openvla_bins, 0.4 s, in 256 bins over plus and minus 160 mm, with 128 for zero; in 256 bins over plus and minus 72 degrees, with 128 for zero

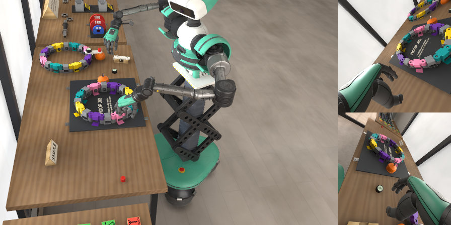R -353 -392 2188, -7 79 60, -33 55 -77, 46, tips 16 17 124, 24 77 126, 6 78 126, -10 40 66, -21 39 60. L -202 8 1645, -9 78 62, 95 25 -18, 44, tips 16 -17 124, 24 -76 125, 6 -76 125, -10 -40 66, -21 -39 59. Base. Camera 1187, 8 -78 -62

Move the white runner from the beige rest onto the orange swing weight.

145 114 188 130 108 113 120 128 128 128 128 128 128 128 128 128 128 128 128 128 128 128 128 128 128 128 128 128 118 128 128 128 128 128 128 128 128 128 128 128 128 128 128 128 128 128 128
